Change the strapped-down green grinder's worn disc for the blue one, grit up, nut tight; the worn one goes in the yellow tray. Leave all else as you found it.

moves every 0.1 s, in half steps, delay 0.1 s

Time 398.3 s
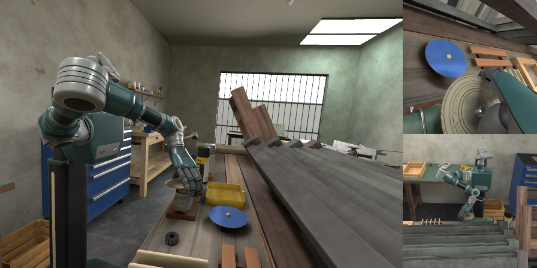C506 R490564402496600499563501422096t515475615i521621613m504623613r487625609l471620589e431489357

Rr500495504l501497503
Rt499500500i500499501m500500501
Rt500502501m500499501r500498501l500499501
Rt500504502i500497502m500498502r500498501l500498501
Rt500505503i500497502m500497502r500498502l500498502
Rt500502501r500498502
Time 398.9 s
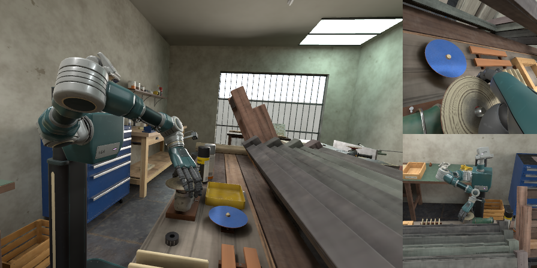C506 R490564402496600499563501422096t515475615i521620614m504622615r487618614l472614594e431489357

Rt500502501r500498501l500499501
Rt500502501m500499501r500498501l500498502
Ri500498501m500499501
R499500501500502500500t500502501i500497502m500498501r500499501
Rt500503501m500498501r500498501l500499501
Ri500497502m500498501
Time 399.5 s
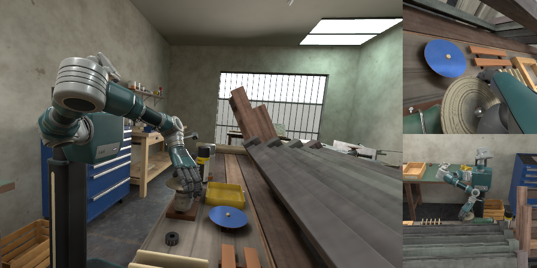C506 R490564402496600499562501422096t515478617i521618616m504619617r488616617l472612596e431489357

Rt500504502i500496502m500498501l500499501
Rt500505502i500495502m500498501r500499501l500499501
Rt501506503i500495503
Rt501507503i499495503m500498501r500498501l500499501
Rt501508503i499494503m500498501r500497501
R500498503t500510504i499492504m500497502l500498501
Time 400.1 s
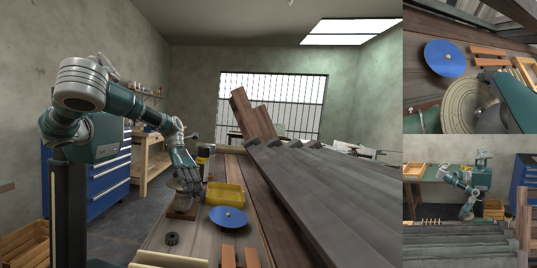C506 R490564402496600499562501422096t515480618i521618617m504616618r487614618l472611598e431489357

Rt500510504i500491504
R499496501t499511504i500491504m500498501
R499494501t500513504i500490504m500498501l500499501
R499490501i499491504r501498501
R499490501
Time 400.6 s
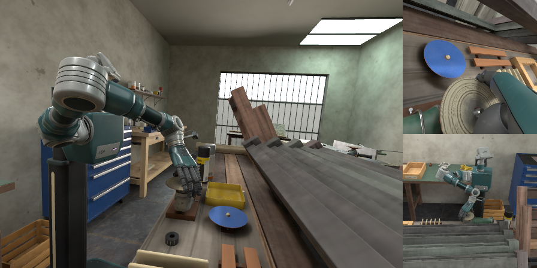C506 R490563402496600499562501422096t515482619i521616618m504612620r487613618l472609599e431489357

R499490501t500511503r501497501
R500488503
R500486503t498509503m500498501r500496502
R499486501
R499484501
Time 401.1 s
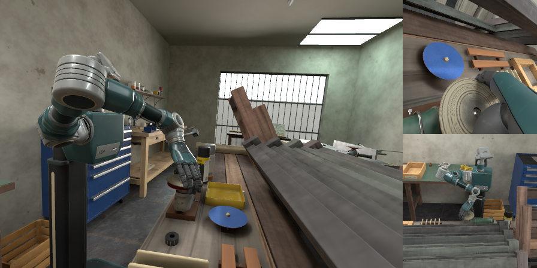C506 R490561402496600499562501422096t516483620i521616618m504612621r487613618l472608600e430488357

R497476503501500499500i499492503r501495502
R499458504504500496500
R503446508507500493500
R518446522509500487500
R537456537515500481500t497509502i499493503m501498500r501494502
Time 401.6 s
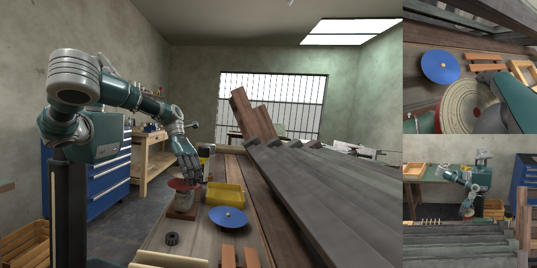C506 R491552402499600502562502422096t516482619i521616618m504612621r487612619l472608600e427485355

R550476549519500477500
R556494554520500472500
R562500559523500469500
R562504562523500469500e531518520
R561514561519500474500t497507502m500497501
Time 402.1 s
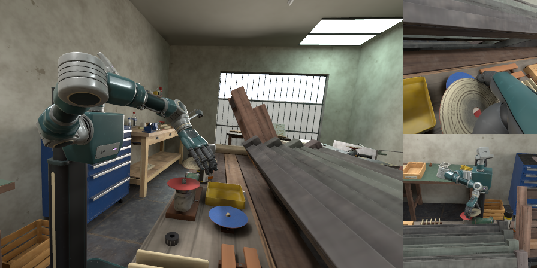C506 R505546415521596518563501422096t515483620i521616618m504612621r487612619l472608600e431487359

R558530558516498477500
R556548554513500482500
R549556547511500485500
R537550537508500488500
R524536524505500491500
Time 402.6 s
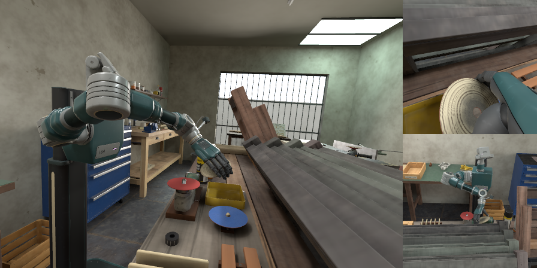C506 R521555430538587531563501422096t515483619i521616618m504612621r487612619l472608600e442495367

R510516512
hold
R497500503i499494502m501497501r502493502
hold
R500502503499500501500
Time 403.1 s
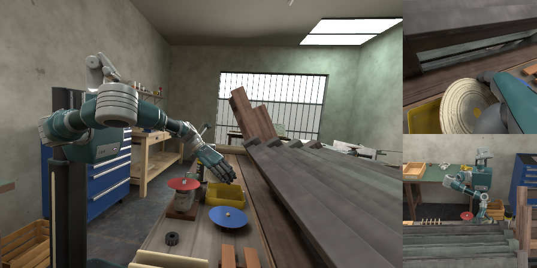C506 R524560433541585533563500422096t515483619i521616618m504612621r487612619l472608600e445499369

R503508508493500507500
R511516515487500515500
R515524522481500523500
R518528525477500528500
R520530526476500529500
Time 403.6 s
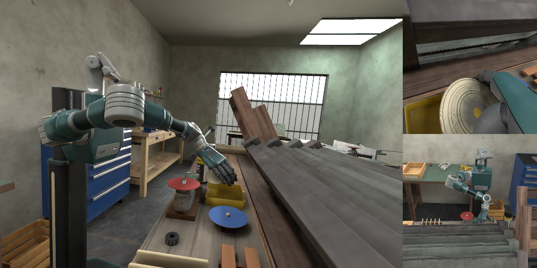C506 R526563435532591526563500422096t515483619i521616618m504612621r488612619l472608600e449499376

R520530526476500529500
R518530525474498528500
R517532523476498527500e527552574
R512544519482500519500e525574555
R508554512489500512500e519578536
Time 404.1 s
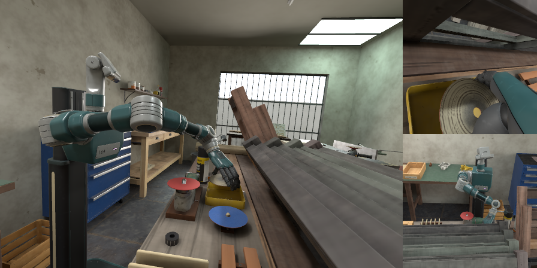C506 R531572441506600505564500423096t515483619i521616618m504612621r488612619l472608600e457505397

R503548506496500504500e511564515
R500536503e504552501
R497528500e501538496
R497522500t499505502i499497502r500495502e501528499
R499512501t500501500i500499500m500499500r500499500e501522501
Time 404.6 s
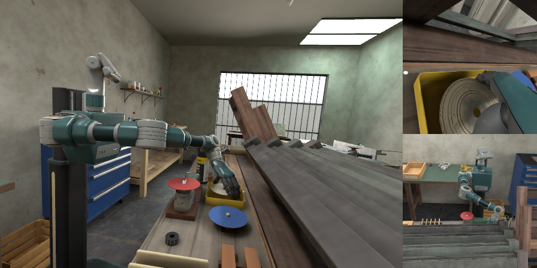C506 R531584442500600500564500423096t515483619i521616618m504612621r488612619l472608600e459521400

R499506501t500500499i500500499m500501500r500501500l500501499e501518501
Rt499499499i500501499m500502499r500502499l500502499e500516503
R497500500t499498499i500502498m500502498r501502499l500503498e500514500
Rt499497499i500503498m500503498r501502498l500503498e500512500
R499500501
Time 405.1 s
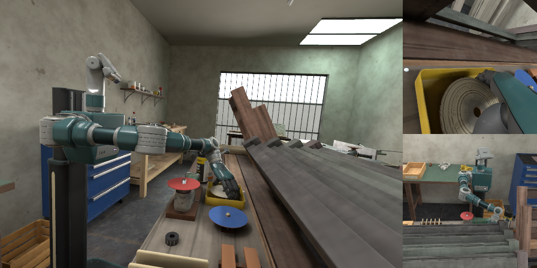C506 R531586442500600500564500423096t515480618i521618616m504614620r487615618l472610599e459525400

Rt497499499i500501500r500501499
Rt500497499i500499501m500502499r500504497l500504496
Rt500497499i500498502m500503499l500505496
R499494501t501497499
R499478501i500500501m500502499e500502500
